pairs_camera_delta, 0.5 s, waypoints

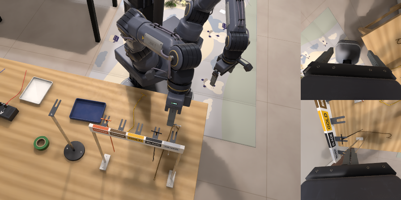R 64 67 816, -12 82 56, 21 -53 82, 2. L 324 -107 1177, -3 52 85, -77 53 -35, 110. Camera 1871, 3 -52 -85

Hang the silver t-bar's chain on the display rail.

R: position x=-6 y=+26 z=-10 grip=-2 | L: position x=+0 y=+0 z=+0 rotation rx=-0.1 ry=+0.0 rz=+0.0
